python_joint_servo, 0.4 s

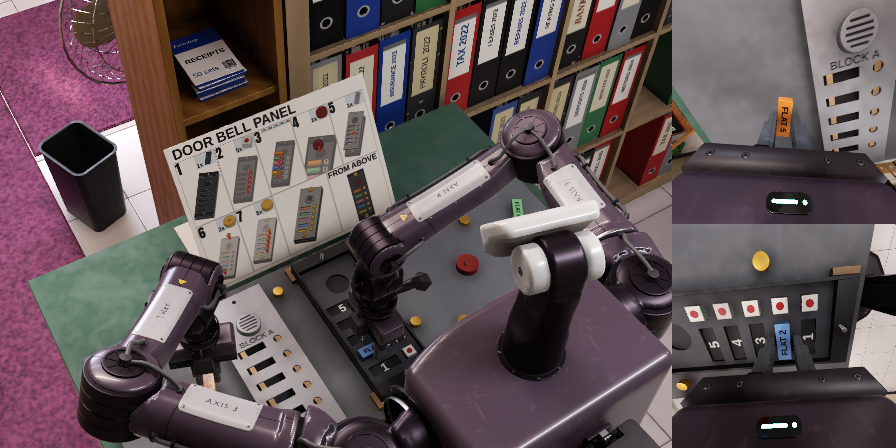R joints 93 16 -112 103 -69 -2 88, 402 -25 49, 0 -1 -100, -100 4 0, 26. L joints 104 46 -124 97 -65 7 -62, 492 259 71, 0 0 -100, -38 -93 0, 19. Torso joints 811. Base. Camera -306 503 1441, 54 -34 -77, -54 -84 0
right.servo_j([1.625, 0.274, -1.962, 1.794, -1.196, -0.038, 1.543])
right.gripper.move(0.026)
left.servo_j([1.811, 0.799, -2.161, 1.693, -1.133, 0.115, -1.089])
left.gripper.move(0.019)
torso.move(0.811)
base.move(0.000, 0.000, 0.000)

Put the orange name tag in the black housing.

right.servo_j([1.626, 0.274, -1.961, 1.794, -1.198, -0.036, 1.543])
right.gripper.move(0.034)
left.servo_j([1.753, 0.654, -2.032, 1.671, -1.203, 0.107, -0.498])
left.gripper.move(0.000)
